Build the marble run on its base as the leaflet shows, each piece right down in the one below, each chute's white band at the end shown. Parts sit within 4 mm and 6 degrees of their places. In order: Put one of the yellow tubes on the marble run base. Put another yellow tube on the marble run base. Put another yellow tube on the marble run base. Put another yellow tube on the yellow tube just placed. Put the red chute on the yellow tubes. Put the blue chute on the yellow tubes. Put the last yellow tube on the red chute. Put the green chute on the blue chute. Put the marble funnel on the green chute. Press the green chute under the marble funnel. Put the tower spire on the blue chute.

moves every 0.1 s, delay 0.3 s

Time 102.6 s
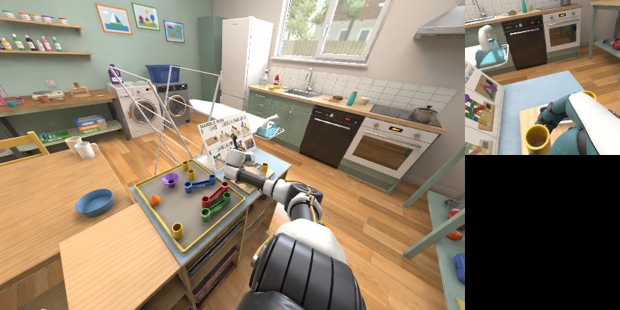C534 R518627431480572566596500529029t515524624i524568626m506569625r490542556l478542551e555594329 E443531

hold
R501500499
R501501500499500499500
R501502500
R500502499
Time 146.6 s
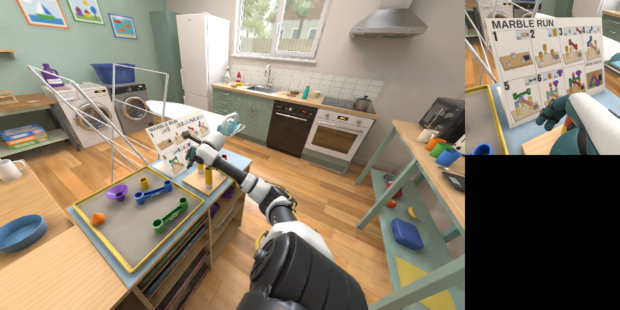C533 R448612397448585494488500599048t515515624i524578626m506578625r490540566l479539560e536604330 E443531

R483507478501525507500
R484507479502524507500
R485508480502525507500
R486508481503525507500
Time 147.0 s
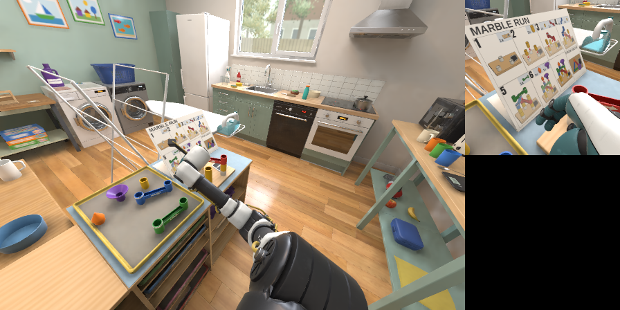C533 R440615390440579513521500598048t515515624i524578626m506578625r490540566l479539560e519620316 E443531

R487508482504526506500
R487510482505527506500
R487510483505528506500
R487511484506529506500
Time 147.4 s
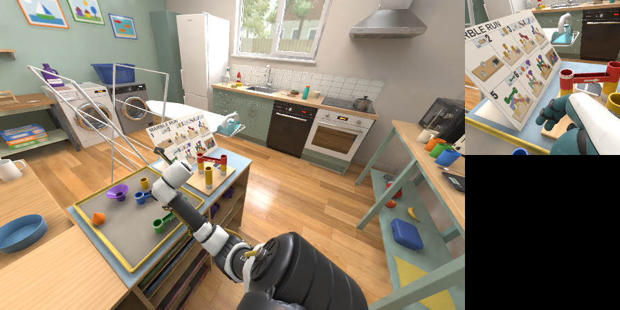C533 R435618384441572535552500586048t515515624i524578626m506578625r490540566l479539560e500628300 E443531

R489511488507529506500
R491510492507526505500
R494507496506519503500
hold
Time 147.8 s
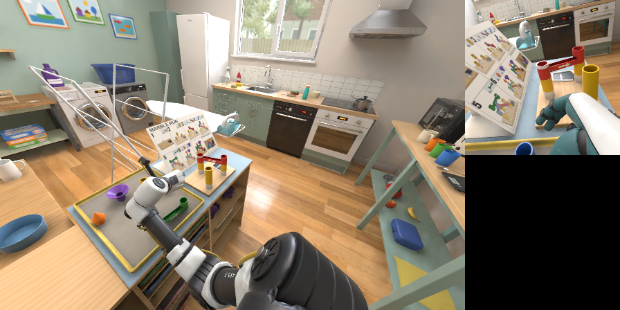C533 R431622379454565561580500561048t515515624i524578626m506578625r490540566l479539560e486628287 E443531

hold
hold
R501498499500500500500
R500500500
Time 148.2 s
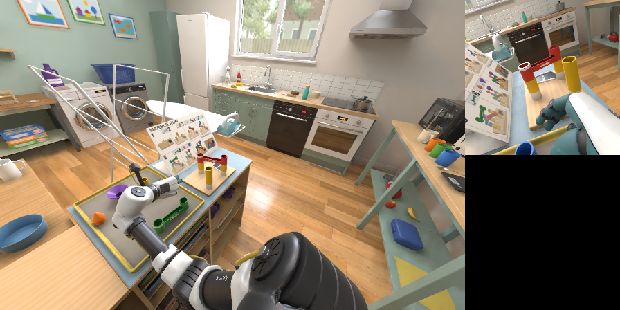C533 R430624379463560571589500546048t515515624i524578626m506578625r490540566l479539560e481626285 E443531

R498505504
R495512510
R493518515
R492522517
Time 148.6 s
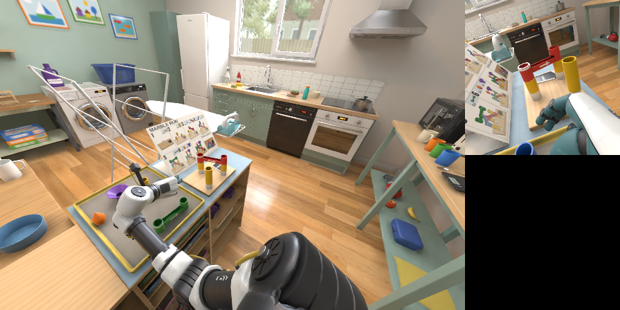C533 R429625380463560571589500546048t515515624i524578626m506578625r490540566l479539560e481625286 E443531

R492522516
R494520514
R495515509500500501500
R497510506
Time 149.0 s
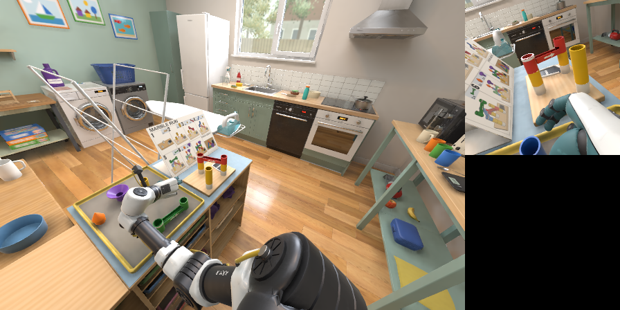C533 R427634386464560571589499546048t515515624i524578626m506578625r490540566l479539560e481624290 E443531

R498504502
R500500500
hold
hold
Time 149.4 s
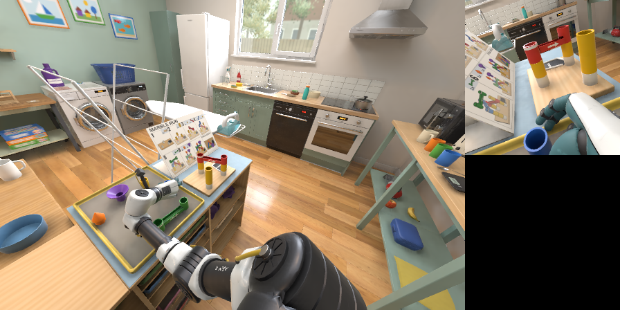C533 R425639389463560571589500546048t515515624i524578626m506578625r490540566l479539560e480622292 E443531

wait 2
R501499500
hold
R500499500
hold
R500498499
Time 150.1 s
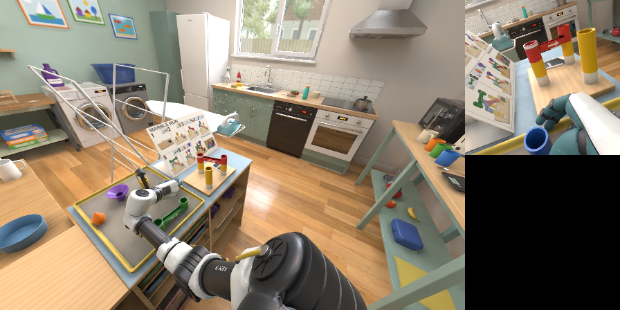C533 R425639390463560571589500546048t515515624i524578626m506578625r490540566l479539560e480622293 E443531

hold
Rt500505500i500494500m500495500
hold
Rt500505500i500494500m500495500
Rt500504500i500494500m500495500
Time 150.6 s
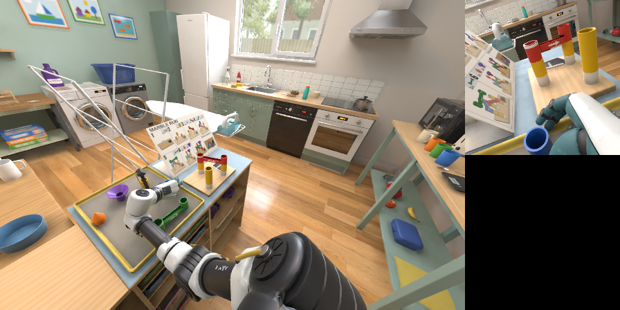C533 R425639390463560571589500546043t515517624i524575626m506576625r490540566l479539560e480622293 E443531

Rt500504500i500494500m500495500
Rt500504500i500494500m500495500
Rt500499500i499499500m500495500
Rt500504499i499497499m500499499
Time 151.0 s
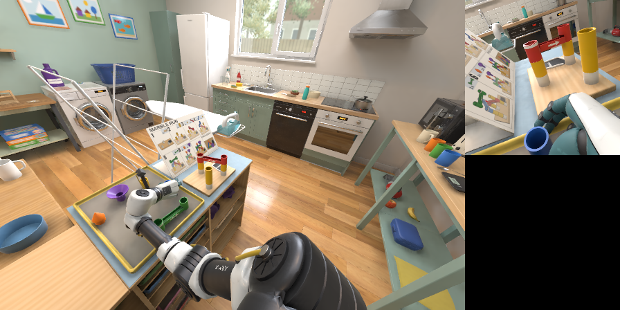C533 R425639390463560571589500546033t515521625i524569626m506570625r490540566l479539560e480622293 E443531

Rt501512497i499494498m500497498r500500498l500501498
Rt501519496i499492498m500495498r500500497l501500497
Rt501519496i499491498m500493498
Rr500500497l501500497
Ri499490497m500492497r500500497
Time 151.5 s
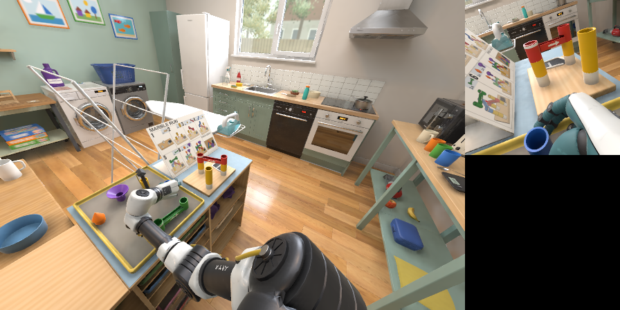C533 R425639390463560571589500546030t515523624i524567625m506569625r490540565l479539558e480622293 E443531

Rt502516496l500500497
Rr500500497l500500498
R500496499
R501488500500498500500r500501497l500501498
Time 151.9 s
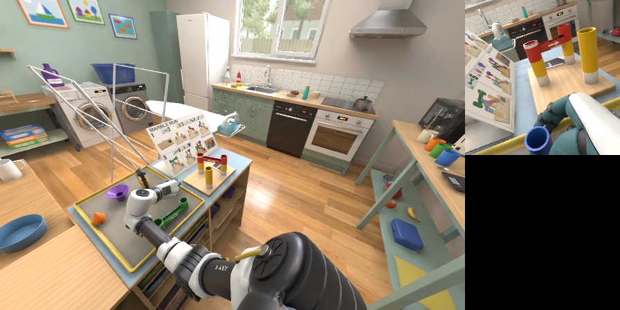C533 R425639390463560571589500546029t515524624i524567625m506569625r490540561l479539555e480622293 E443531

R503478502500494500500
R511469508500486500500
R518466515500479500500t502517496r500501498l500501499
R524464521500475500500
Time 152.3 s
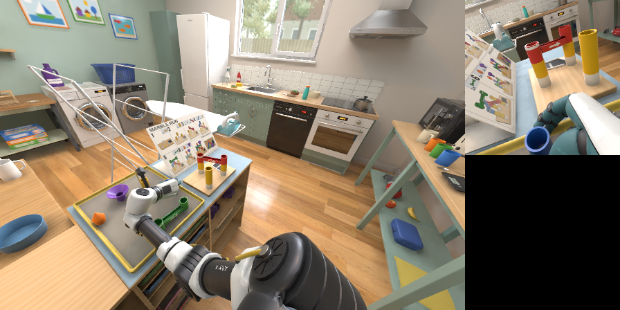C533 R425636390461560570587500549029t515523624i524567625m506569625r490541558l479540553e481623293 E443531

R525464524500475500500
R524467523500477500500t503517496r499501499l500501499
R523470522501478500500
R522472521501480500500
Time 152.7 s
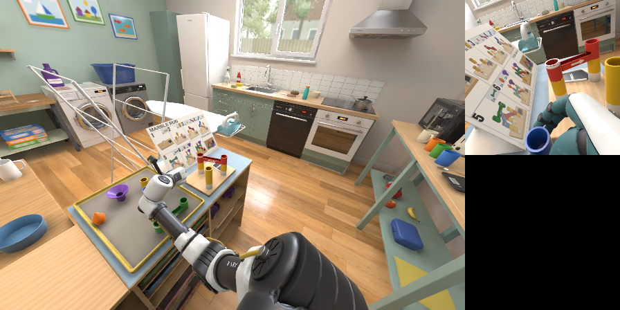C533 R432624397442560555570501572029t514523624i524567625m506569625r490542557l478541552e495626301 E443531

R522473521500481500500
R522474520500481500500
R521476520500481500500
R521477520500481500500
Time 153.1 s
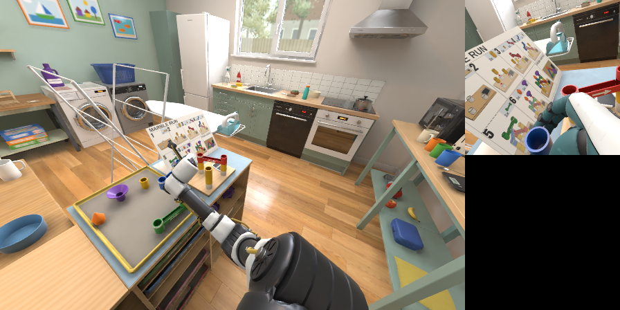C533 R440613405430560538547500588029t515523624i524567625m506569625r490542556l478542551e515621315 E443531

R520478519499482500500
R519479518499483500500
R518480518500484500500
R517483517500485500500
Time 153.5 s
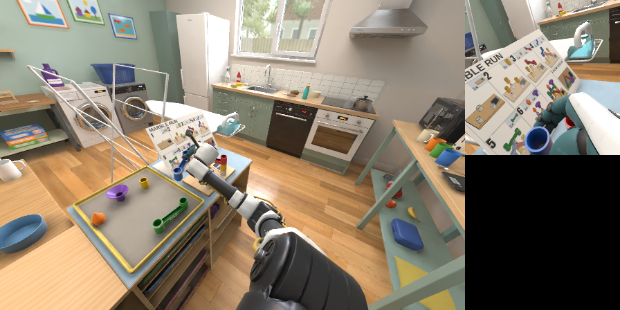C533 R447605412423560519524500597029t515523624i524567625m506569625r490542556l478542551e535607328 E443531

R516485516500485500500
R514487514499486500500
R513488513500487500500
R511491511500488500500
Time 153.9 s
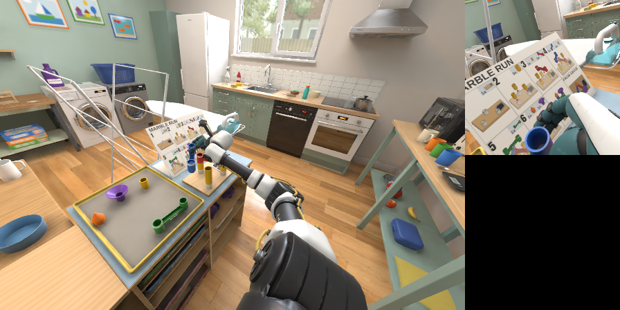C533 R453599419420561503503500600029t515523624i524567625m506569625r490542556l478542551e545592335 E443531

R510493510500488500500
R508498507500487500500
R506502505500488500500t504517496r500501500
R503508502500491500500
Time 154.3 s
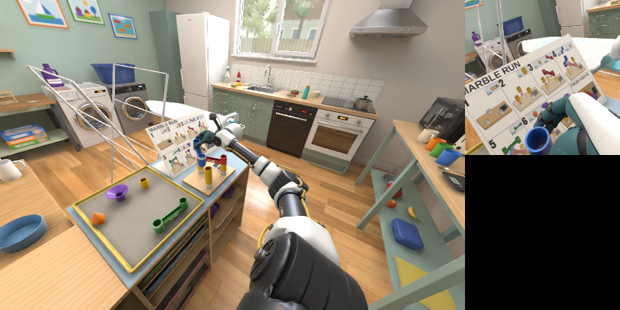C534 R458596424421560487484500599029t515523624i524567625m506569625r490542556l478542551e544585338 E443531

R501511500
R501508498
R501502498500500500500
R501498498t503516496i498492498m499493498
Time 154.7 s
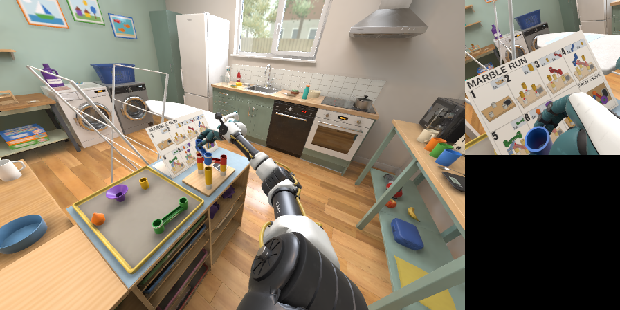C534 R459599425423560479474500597029t516523624i524567625m506569625r490543556l478542551e539585339 E443531

Rt502512498i499494499m499495499
hold
hold
Ri499493498
